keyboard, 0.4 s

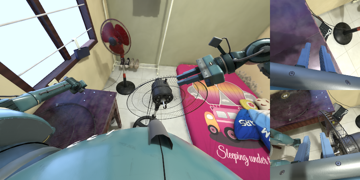R 188 257 281, -76 64 15, 19 0 98, 24. L -447 575 515, -24 83 51, 74 -18 65, 22. Base. Head 11 49. Camera 1396, 0 75 66, 100 0 0

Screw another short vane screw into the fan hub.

L> a18 f28 w14 e14 j11
